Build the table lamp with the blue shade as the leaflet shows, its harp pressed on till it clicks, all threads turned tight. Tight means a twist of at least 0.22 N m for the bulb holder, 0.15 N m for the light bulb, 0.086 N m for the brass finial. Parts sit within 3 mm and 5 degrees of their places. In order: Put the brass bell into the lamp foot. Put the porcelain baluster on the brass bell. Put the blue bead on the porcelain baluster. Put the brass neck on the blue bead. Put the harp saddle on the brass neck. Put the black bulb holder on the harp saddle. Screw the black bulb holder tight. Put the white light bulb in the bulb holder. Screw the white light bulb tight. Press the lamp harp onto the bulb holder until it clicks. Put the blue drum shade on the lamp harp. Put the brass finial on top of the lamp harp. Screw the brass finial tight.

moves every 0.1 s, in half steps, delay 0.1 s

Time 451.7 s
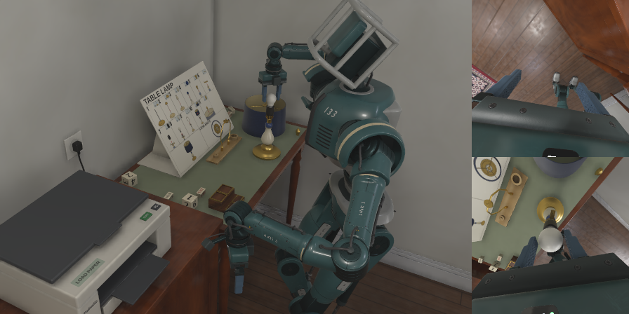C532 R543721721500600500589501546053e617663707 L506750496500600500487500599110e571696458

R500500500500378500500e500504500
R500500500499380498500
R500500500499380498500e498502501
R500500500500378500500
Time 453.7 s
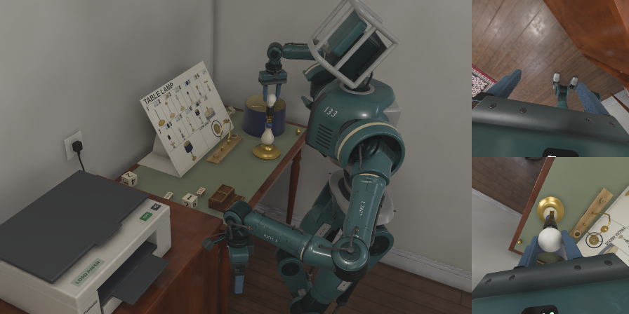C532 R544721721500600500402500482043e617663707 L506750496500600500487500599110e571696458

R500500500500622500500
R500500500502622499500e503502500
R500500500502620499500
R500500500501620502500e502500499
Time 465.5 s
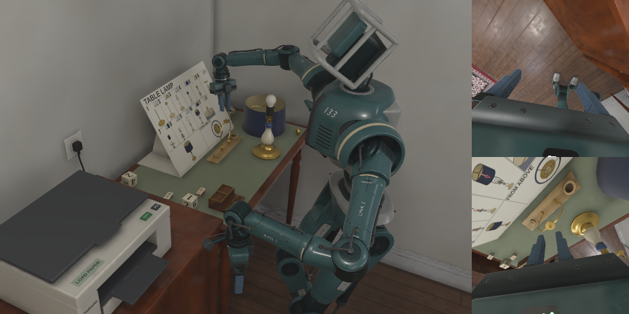C532 R495739728512598483582500557022e558669713 L506750496500600500487500599110e571696458

R506554491
R505538494
R503518498
hold
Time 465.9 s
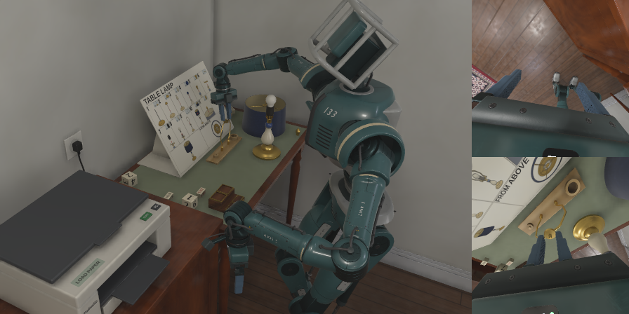C532 R496749726512598483582500557022e557671713 L506750496500600500487500599110e571696458

hold
R500500500500500500478
hold
hold
hold
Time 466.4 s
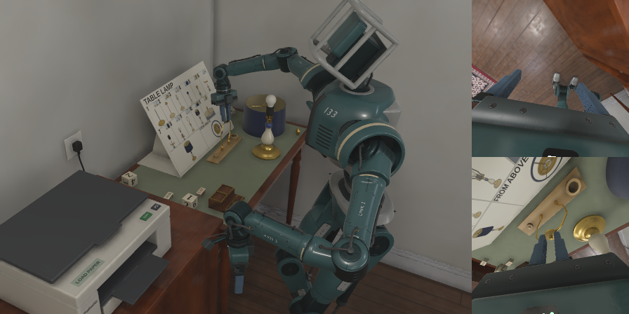C532 R496749726512598483582500557007e557671713 L506750496500600500487500599110e571696458

R500502500
hold
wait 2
R500490500
R500474500
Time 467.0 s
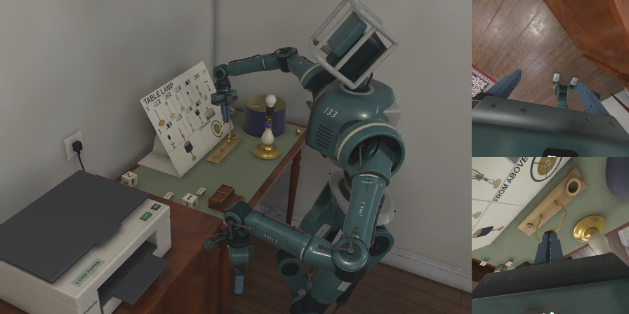C532 R497749726512598483582500557004e557671713 L506750496500600500487500599110e571696458

R500448500
R502432493
R512428466
R527438435
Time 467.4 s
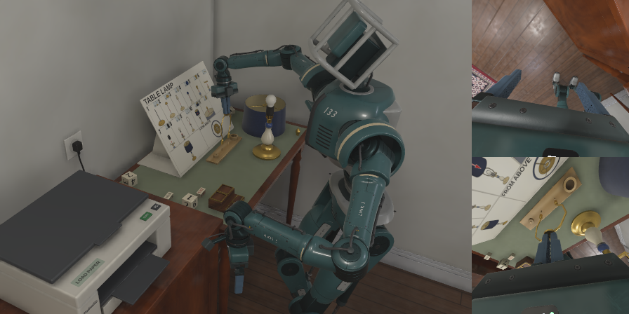C532 R497736724512598483582500557004e562668715 L506750496500600500487500599110e571696458

R538464410
R543490393
R547510385e544494505 Le498500501
R548518387
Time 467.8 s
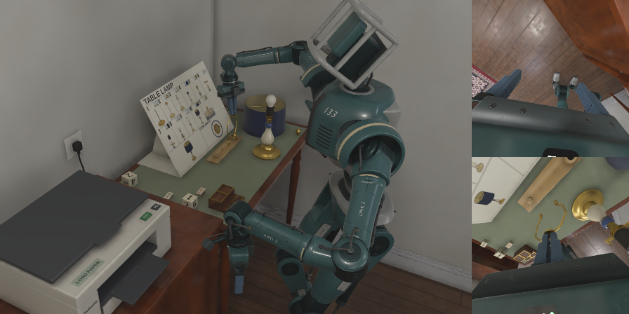C532 R506732703512598484582499557004e573665716 L506750496500600500487500599110e571696458

R546522388
R546526394
R540524406
R533520423
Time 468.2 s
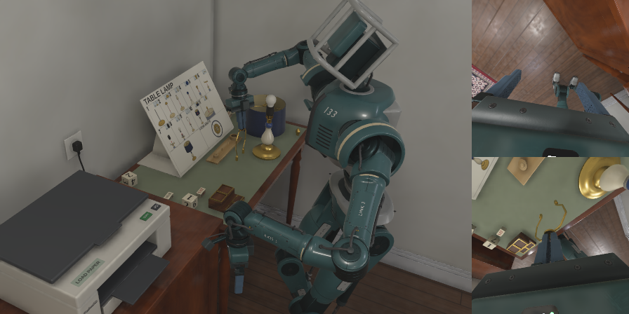C532 R514736684512598484582500557004e576664717 L506750496500600500487500599110e571696458

R523514443
R515510464
R508504481
R502502493
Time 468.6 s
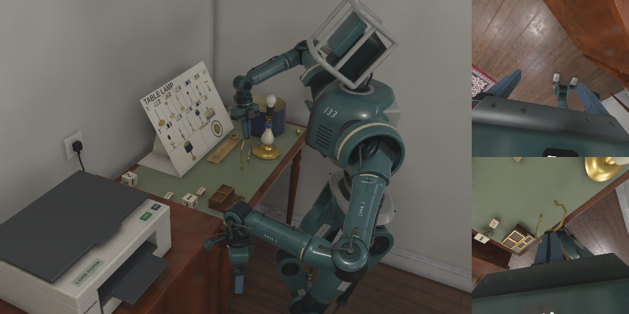C532 R518739673512598483582500557004e575664717 L506750496500600500487500599110e571696458

hold
R500500500
R501498502
R500488513500498500500
R499474528500494500500
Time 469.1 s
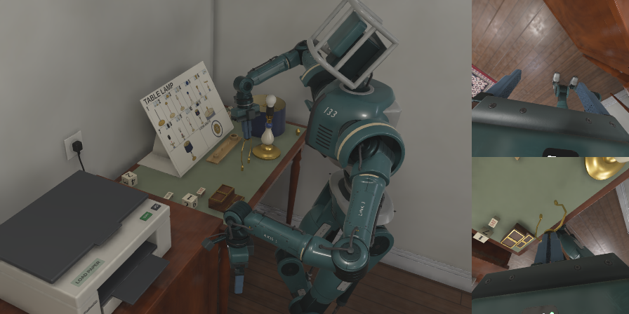C532 R518738674512598483582500558004e575664717 L506750496500600500487500599110e571696458

R499456548500490500500
R501442564500486500500
R501426582500482500500e536500501
R500414594500478500500
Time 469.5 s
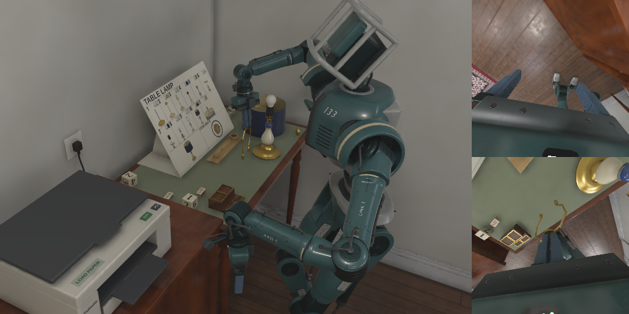C532 R519727686513598484576500565004e582663717 L506750496500600500487500599110e571696458

R504408602500478500500
R506408602502478499500
R515406601502478499500
R524410597502478499500
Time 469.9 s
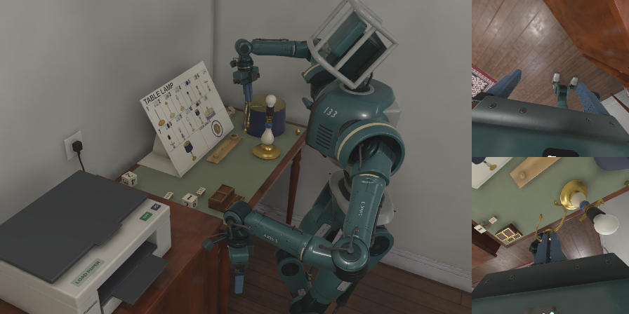C532 R520710705515598486566501575004e586663717 L506750496500600500487500599110e571696458

R541424582502480499500e522476496
R553442561502482499500e537456493
R553462535502486499500e544454489
R542480516500492500500e537466490
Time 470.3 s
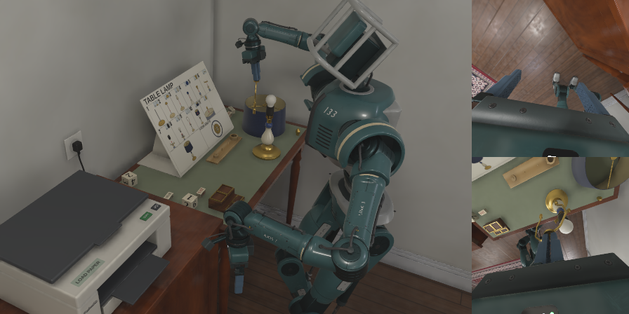C532 R529695720517598489555500584004e591658716 L506750496500600500487500599110e571696458

R524498505500496500500e524476492
R508508501e509484496
R500508500e505486496
Re500486497
